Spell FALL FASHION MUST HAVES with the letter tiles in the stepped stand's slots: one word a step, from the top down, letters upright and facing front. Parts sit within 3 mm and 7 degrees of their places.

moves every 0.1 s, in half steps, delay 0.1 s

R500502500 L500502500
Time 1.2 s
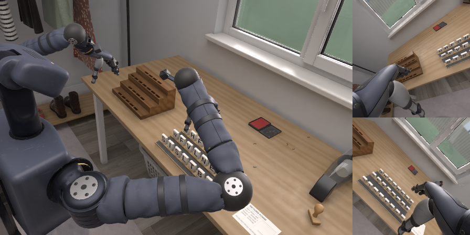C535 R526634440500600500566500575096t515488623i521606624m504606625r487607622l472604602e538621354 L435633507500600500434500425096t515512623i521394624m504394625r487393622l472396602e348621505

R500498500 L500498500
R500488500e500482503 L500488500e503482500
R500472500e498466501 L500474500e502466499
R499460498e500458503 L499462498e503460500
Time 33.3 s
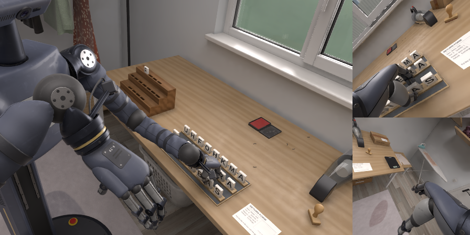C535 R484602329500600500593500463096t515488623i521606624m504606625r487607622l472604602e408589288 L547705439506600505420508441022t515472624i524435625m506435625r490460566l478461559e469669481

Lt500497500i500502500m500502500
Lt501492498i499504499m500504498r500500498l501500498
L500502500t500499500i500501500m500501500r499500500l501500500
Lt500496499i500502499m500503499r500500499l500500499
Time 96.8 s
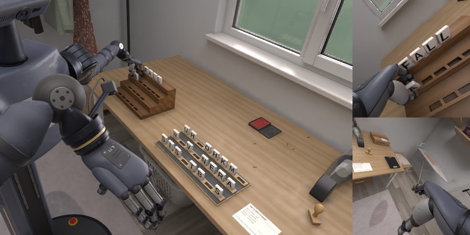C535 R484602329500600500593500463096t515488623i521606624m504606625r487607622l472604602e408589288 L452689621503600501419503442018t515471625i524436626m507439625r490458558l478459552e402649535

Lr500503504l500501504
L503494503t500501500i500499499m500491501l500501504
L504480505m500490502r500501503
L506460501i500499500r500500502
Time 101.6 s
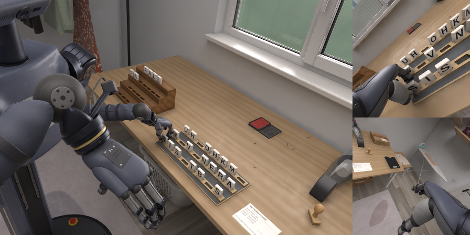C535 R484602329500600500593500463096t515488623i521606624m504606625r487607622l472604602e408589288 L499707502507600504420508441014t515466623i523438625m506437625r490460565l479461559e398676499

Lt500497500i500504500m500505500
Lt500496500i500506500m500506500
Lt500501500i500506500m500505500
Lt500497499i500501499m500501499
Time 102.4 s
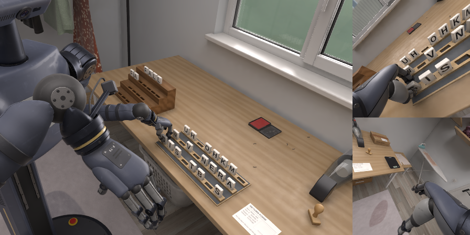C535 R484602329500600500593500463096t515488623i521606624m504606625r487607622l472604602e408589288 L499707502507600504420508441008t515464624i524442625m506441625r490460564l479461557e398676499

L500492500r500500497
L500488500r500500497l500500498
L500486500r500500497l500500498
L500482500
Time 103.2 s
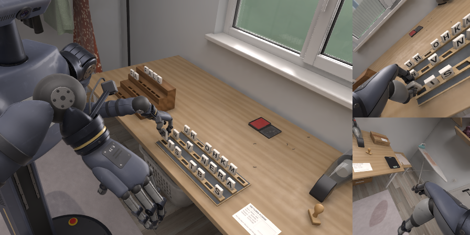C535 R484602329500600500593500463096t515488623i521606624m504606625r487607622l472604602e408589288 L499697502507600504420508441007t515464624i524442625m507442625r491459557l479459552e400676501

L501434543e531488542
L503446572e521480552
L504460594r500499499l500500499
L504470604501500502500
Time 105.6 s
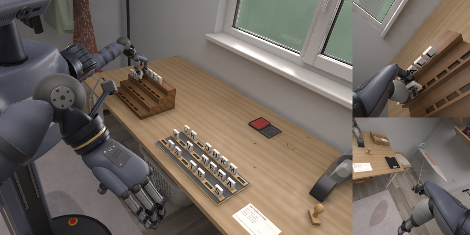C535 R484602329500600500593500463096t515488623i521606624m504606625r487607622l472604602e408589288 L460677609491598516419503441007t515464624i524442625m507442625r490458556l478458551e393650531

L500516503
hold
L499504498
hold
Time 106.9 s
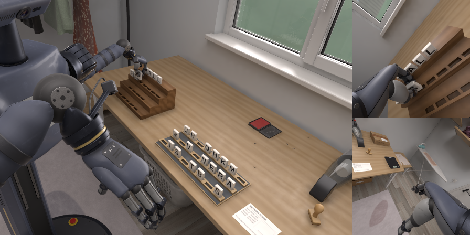C535 R484602329500600500593500463096t515488623i521606624m504606625r487607622l472604602e408589288 L459680610491598517419502441007t515464624i524442625m506442625r490457556l478458551e393651530

L505518503
L503514503
L501512502
L502508499
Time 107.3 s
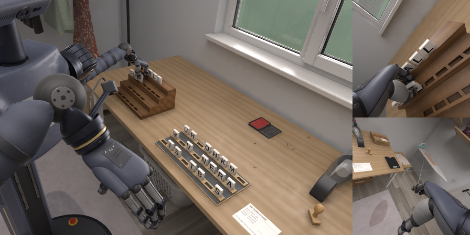C535 R484602329500600500593500463096t515488623i521606624m504606625r487607622l472604602e408589288 L460684611490598518420503440007t515464624i524442625m506442625r490457556l478458551e394652530

L502508499
L500510500497500497500
L497512503493500495500
L495512507487500490500
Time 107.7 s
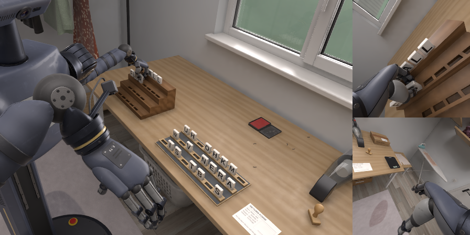C535 R484602329500600500593500463096t515488623i521606624m504606625r487607622l472604602e408589288 L461686611491598517420503440007t515464624i524442625m506442626r490457556l478458551e395653530

L493512508480500485500
L493514508482500487500
L497512505488500492500
L498508501
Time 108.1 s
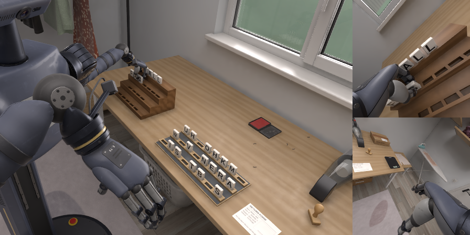C535 R484602329500600500593500463096t515488623i521606624m504606625r487607622l472604602e408589288 L460688612500600505420503440007t515464624i524442625m506442626r490457556l478458551e397652531

L498506501499500498500
hold
hold
Lt501490497i499506498m500505498
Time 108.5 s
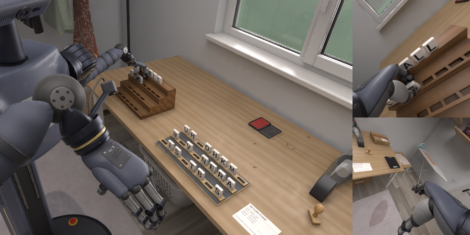C535 R484602329500600500593500463096t515488623i521606624m504606625r487607622l472604602e408589288 L460689612502600503420503440007t515464624i524442625m506442625r490457556l478458551e397652531

Lt500497499i499502499m500502499
Lt500501500i500499500m500499500
Lt500502500i500498500m500498500
Lt500503500i500496500m500496500
L500502500t500504500i500496500m500496500
L500502500t500503500m500495500
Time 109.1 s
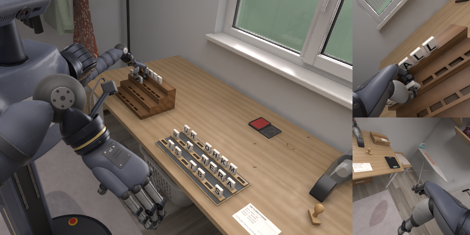C535 R484602329500600500593500463096t515488623i521606624m504606625r487607622l472604602e408589288 L459689612502600503420503440013t515467624i524439625m506440625r490457556l478458551e397652531

Lt500501500
L501500502t500502500i500497500m500493501r500501501l500501501
L501486502m500493501r500500503
L503468500t500502500m500493501r500501504l501502505
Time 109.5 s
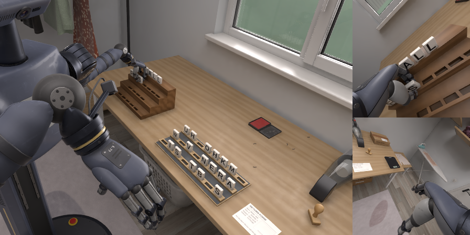C535 R484602329500600500593500463096t515488623i521606624m504606625r487607622l472604602e408589288 L459689612502600503420503440019t515470624i524435625m506437625r490457557l478459551e397653531

L506450495m500495500r500501503l501501504
L510440487m500498500r500503504
L525450464r500502504l500500502
L538470439t500502500i500499500m500501500
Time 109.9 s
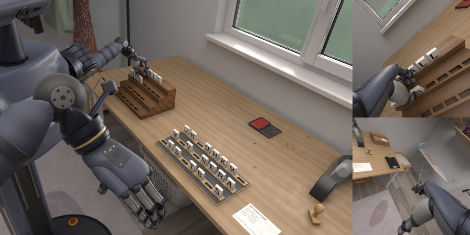C535 R484602329500600500593500463096t515488623i521606624m504606625r487607622l472604602e408589288 L461677610502600503420503440024t515471624i524434625m506431625r490460562l478460555e396650533

L550488419m500502500r500500502l500500502
L557498411499500498500r500500502
L560502408r500500502l500500502
L560504408
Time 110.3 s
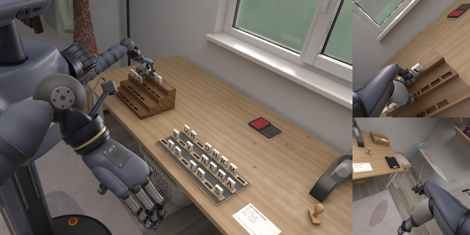C535 R484602329500600500593500463096t515488623i521606624m504606625r487607622l472604602e408589288 L472674592502600503420504440025t515473624i524433625m506433625r490460565l478461558e394654529

L561502407500502497500
L560502406l501500501
L559502407
L560504408
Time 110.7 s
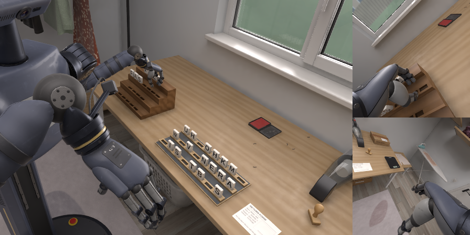C535 R484602329500600500593500463096t515488623i521606624m504606625r487607622l472604602e408589288 L485674572504600504420505440025t515473624i524433625m506433625r490460566l479461559e396659525

L563508409500500497500
L565512412e536514500
L566518413
L568522415
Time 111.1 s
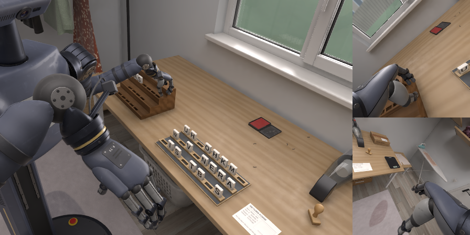C535 R484602329500600500593500463096t515488623i521606624m504606625r487607622l472604602e408589288 L498676552505600504420506440025t515473624i524433625m506433625r490460566l479461559e403663523

L570526418500500497500
L570530421
L571532423
L572532424
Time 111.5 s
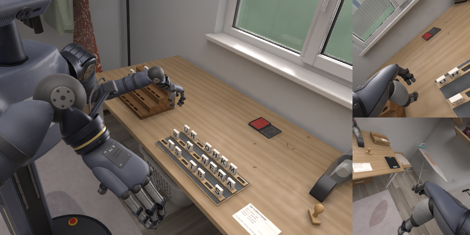C535 R484602329500600500593500463096t515488623i521606624m504606625r487607622l472604602e408589288 L514682534506600505420507440025t515473624i524433625m506433625r490460566l479461559e415667521

L572536424
L571536425500502497500
L560536437
L547536450e542506479
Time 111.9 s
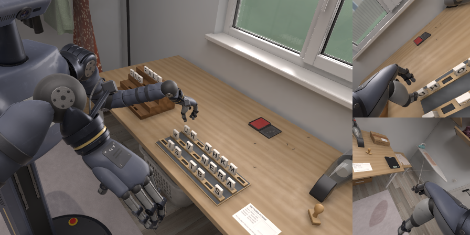C535 R484602329500600500593500463096t515488623i521606624m504606625r487607622l472604602e408589288 L529689518506600505420508441025t515473624i524433625m506433625r490460566l479461559e429670516

L529534469
L516528485
L505524493
L502516499
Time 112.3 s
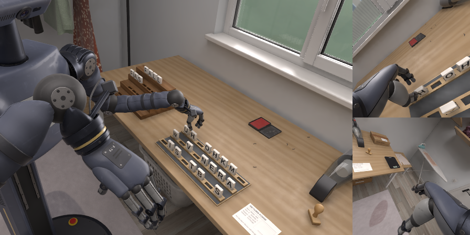C535 R484602329500600500593500463096t515488623i521606624m504606625r487607622l472604602e408589288 L535695512506600505420508441025t515473624i524433625m506433625r490460566l479461559e435672512

L500510500
hold
hold
hold
L498516501
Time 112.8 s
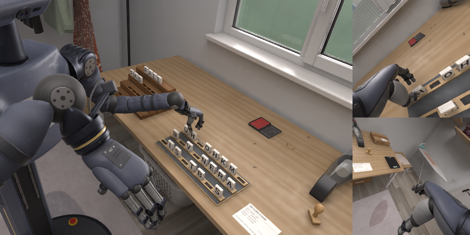C535 R484602329500600500593500463096t515488623i521606624m504606625r487607622l472604602e408589288 L535697512507600505420508441025t515473624i524433625m506433625r490460566l479461559e435672512

L498534501
L500544500
L500544500t500497500i500503500m500503500
L500536500500498500500i499502499m500502499
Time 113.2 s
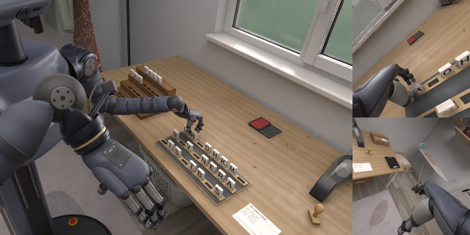C535 R484602329500600500593500463096t515488623i521606624m504606625r487607622l472604602e408589288 L535702512507600505420508441025t515473624i524433625m506433625r490460566l479461559e433673510

L500522500i500503500m500503500
L499510498500500500500t500497499i500502499m500502499
Lt500499500i500501500m500501500
L500502500t500496499m500501499
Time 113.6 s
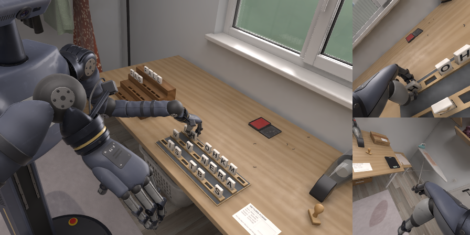C535 R484602329500600500593500463096t515488623i521606624m504606625r487607622l472604602e408589288 L534707512506600505420508440019t515470624i524436625m506436625r490460566l479461559e432674509

Lt500499501i500501501m500502501
Lt500497501i500503501m500503501
Li500504500m500504501
Lt500495500i500506500m500505500
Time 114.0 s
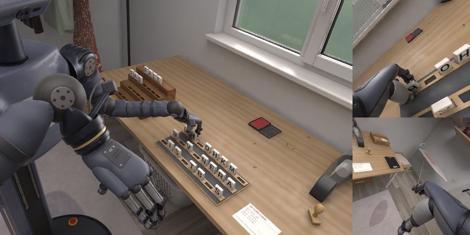C535 R484602329500600500593500463096t515488623i521606624m504606625r487607622l472604602e408589288 L534707512506600505420508440015t515468624i524438626m506438625r490460566l479461559e432674509

Lt500494500i500506500m500506500
Lt500499500i500504500m500501500
L500504500t500494497i499502498m500502498
Lt501487496i499504498m500504497r500500497l500500498
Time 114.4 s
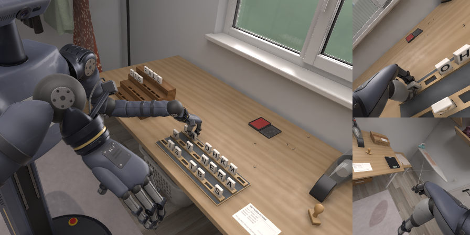C535 R484602329500600500593500463096t515488623i521606624m504606625r487607622l472604602e408589288 L535707512507600505420508440009t515466626i524442626m506442626r490460566l479461559e432674509

Lt502483494i499506497m500507496
L500498500t502485495m500507497r500500497l501500497
L500492500i498508497r500500497
L500488500r500500497l501499498
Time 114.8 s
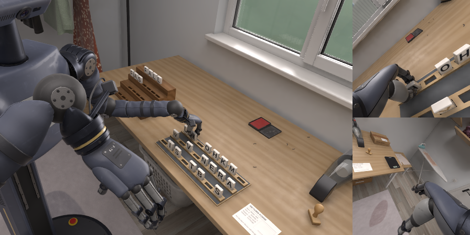C535 R484602329500600500593500463096t515488623i521606624m504606625r487607622l472604602e408589288 L534707512506600505420508440007t515464624i524442625m507442625r490460563l479461557e432674509

L500486500r500500497l500500498
L500480500
L500472500r500500497l500500498
L500456500
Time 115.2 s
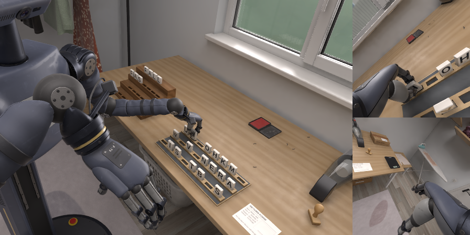C535 R484602329500600500593500463096t515488623i521606624m504606625r487607622l472604602e408589288 L534704512506600505420508440007t515464624i523442625m507442625r490460560l479460555e433674510

L498440504e516484520
L487432518r499499499l500499498e508480529
L470432537e492480535
L451446557
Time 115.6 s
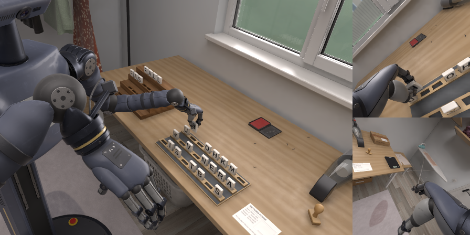C535 R484602329500600500593500463096t515488623i521606624m504606625r487607622l472604602e408589288 L533691514507600505420508440007t515464624i523442625m507442625r490460558l479460553e435671513

L439460574r500499499l500499499
L433472582501500502500
L431476583503500503500
L431478583504500505500r500498499
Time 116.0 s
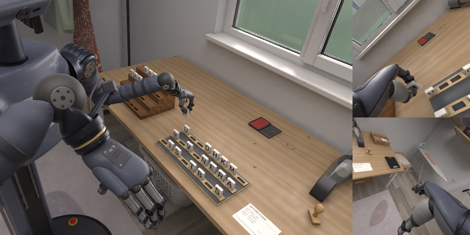C535 R484602329500600500593500463096t515488623i521606624m504606625r487607622l472604602e408589288 L521681528507600505420508441007t515464624i523442625m507442625r490459557l478458551e424668520

L431478583502500506500
L432482585503500507500
L431486586506498508500e451476519
L431490586506498508500e451474516
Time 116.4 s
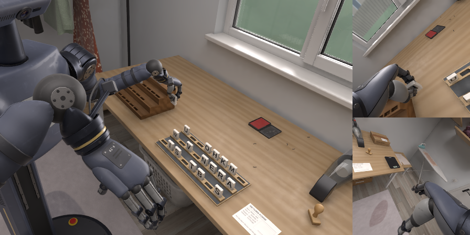C535 R484602329500600500593500463096t515488623i521606624m504606625r487607622l472604602e408589288 L506676547503600507420506441007t515464624i523442625m507442625r490457556l478458551e412664524

L434494587506500508500e456476512
L435498588506500508500e460478511
L433500589506500508500
L433500589505500506500
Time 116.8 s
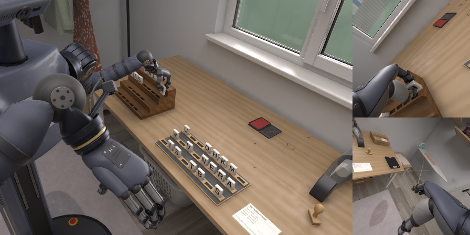C535 R484602329500600500593500463096t515488623i521606624m504606625r487607622l472604602e408589288 L492674566497599511420504441007t515464624i523442625m507442625r490457556l478458551e402659527

L432502588505498506500
L432502588505498506500
L435502585504500505500
L443506576504500502500
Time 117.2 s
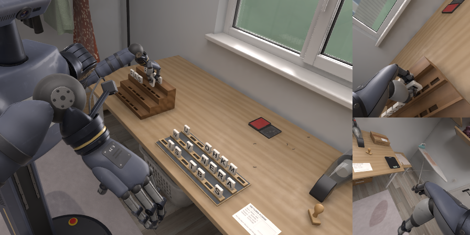C535 R484602329500600500593500463096t515488623i521606624m504606625r487607622l472604602e408589288 L477674586492599515420503440007t515464624i523442625m507442625r490457556l478458551e396655528

L453512563504500502500
L467518542
L483520524
L492522509
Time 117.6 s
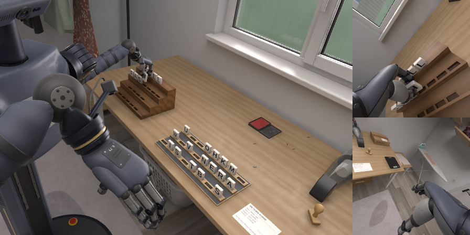C535 R484602329500600500593500463096t515488623i521606624m504606625r487607622l472604602e408589288 L467676600491598516419503441007t515464624i523442625m507442625r490457556l478458551e393653529

L498518501
hold
hold
hold
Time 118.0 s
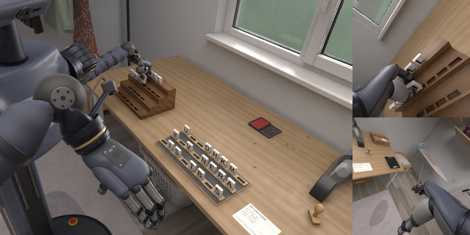C535 R484602329500600500593500463096t515488623i521606624m504606625r487607622l472604602e408589288 L466679601491598517419503441007t515464624i523442625m507442625r490457556l478458551e393653528

hold
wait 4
L503514503500500497500
L507524505502502496500
L505526503
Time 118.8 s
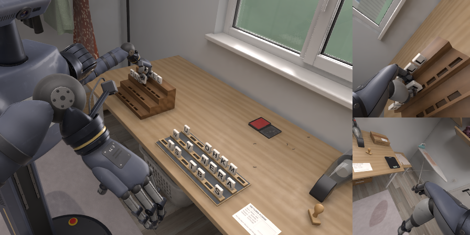C535 R484602329500600500593500463096t515488623i521606624m504606625r487607622l472604602e408589288 L466681601492598517419504441007t515464624i523442625m507442625r490457556l478458551e393654528

L503520503
L501514502
L501510502
L503510500
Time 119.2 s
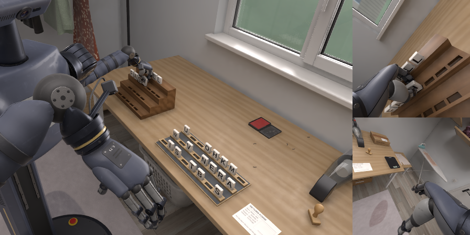C535 R484602329500600500593500463096t515488623i521606624m504606625r487607622l472604602e408589288 L467684602493598518419504441007t515464624i523442625m507442625r490457556l478458551e394655527

L502510499
L498510501496500498500
L497510503492500493500
L495512507486500488500
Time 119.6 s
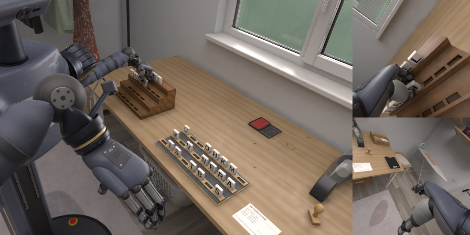C535 R484602329500600500593500463096t515488623i521606624m504606625r487607622l472604602e408589288 L467686602494599516419504441007t515464624i523442625m507442625r490457556l478458551e394656527

L493514508482500487500
L495514507483500488500
L497512505488500492500
hold
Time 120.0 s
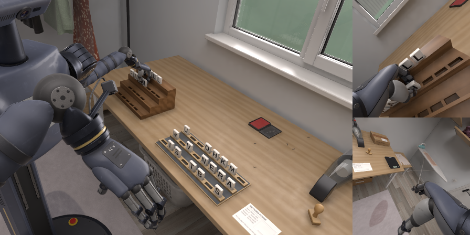C535 R484602329500600500593500463096t515488623i521606624m504606625r487607622l472604602e408589288 L466688603502600504419504441007t515464624i523442625m507442625r490457556l478458551e395656528

L498504501499500498500i499507498
hold
hold
Lt501490497i499505498m499506498
Lt500496499i500502499m500502499
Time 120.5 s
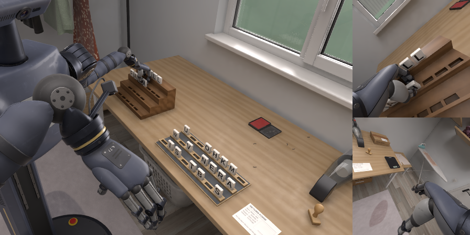C535 R484602329500600500593500463096t515488623i521606624m504606625r487607622l472604602e408589288 L466689603504600502420505441007t515464624i524442625m507442625r490457556l478458551e396656528

Lt500501500i500499500m500499500
Lt500502500i500498500m500498500
Lt500503500i500497500m500497500
Lt500504500i500496500m500496500
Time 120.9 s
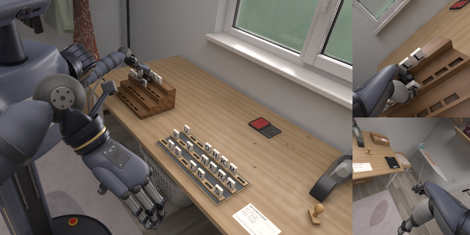C535 R484602329500600500593500463096t515488623i521606624m504606625r487607622l472604602e408589288 L466689603504600502420504441011t515466624i524440625m507440625r490457556l478458551e396656528

hold
Lm500496500
Lm500496500
hold
L503500500t500502500i500498500m500493501r500501502l500501501
L503486500r500502504l500502504
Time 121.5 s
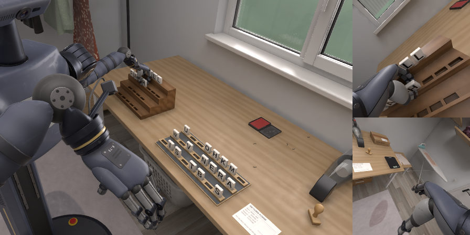C535 R484602329500600500593500463096t515488623i521606624m504606625r487607622l472604602e408589288 L466689603504600502420505441017t515470624i524436625m507438624r490457556l478458551e396656527

L503470500m500492502r500501503l500501503
L506452498t500501500r500501506l501501505
L508440488
L522448467r500501505l500500503
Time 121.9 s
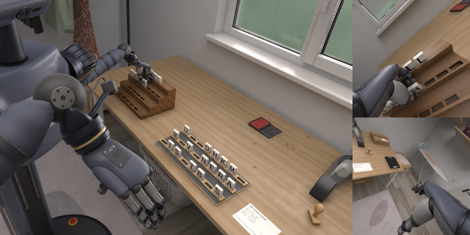C535 R484602329500600500593500463096t515488623i521606624m504606625r487607622l472604602e408589288 L467683602504600502420505441024t515471624i524434625m506432626r490459560l478460555e395654529

L535468444t500502500i500499500m500502500r500500502l500500502
L547488424m500503499r500500502l500500502
L554498413
L556502409
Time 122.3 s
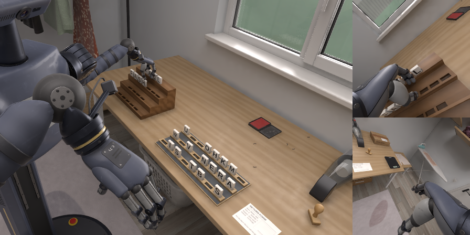C535 R484602329500600500593500463096t515488623i521606624m504606625r487607622l472604602e408589288 L473675591504600503420505441025t515473624i524434625m506432626r490460565l478460558e394655528

L556502409499500498500l501501501
L556502409500500497500
L557504408
L554506408
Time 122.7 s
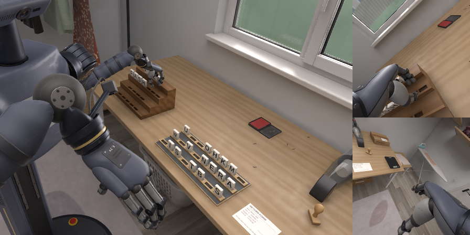C535 R484602329500600500593500463096t515488623i521606624m504606625r487607622l472604602e408589288 L485674572505600503420506441025t515473624i524433626m506433625r490460566l479461560e397659525

L550508406500500500500
L542512402
L535516400e520516489
L530522399500500497500e517516486
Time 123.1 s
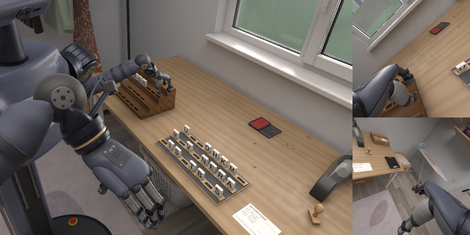C535 R484602329500600500593500463096t515488623i521606624m504606625r487607622l472604602e408589288 L496676551505600504420506440025t515473624i524433626m506433625r490460566l479461560e402664522

L525526400e519520479
L522528400
L518530398
L517532397
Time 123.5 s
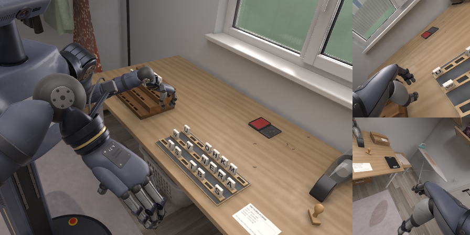C535 R484602329500600500593500463096t515488623i521606624m504606625r487607622l472604602e408589288 L502681529506600504420508440025t515473624i524433626m506433625r490460566l479461560e405669517

L517530397
L517530399500500500500
L515532403
L513534418e525518470
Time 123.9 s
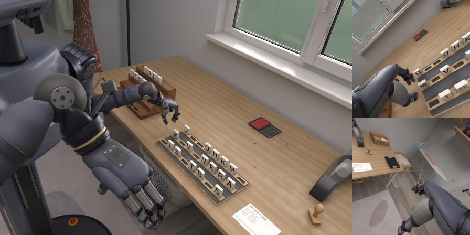C535 R484602329500600500593500463096t515488623i521606624m504606625r487607622l472604602e408589288 L505687507506600505420508440025t515473624i524433626m506433625r490460566l479461560e411675509

L510534438
L506532462
L502528480
L501522492
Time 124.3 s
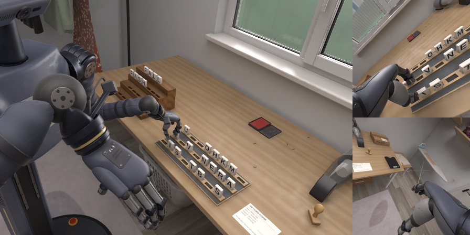C535 R484602329500600500593500463096t515488623i521606624m504606625r487607622l472604602e408589288 L507693493506600505420508440025t515473624i524433626m506433625r490460566l479461560e414678503

L500516497
L500510500
hold
hold
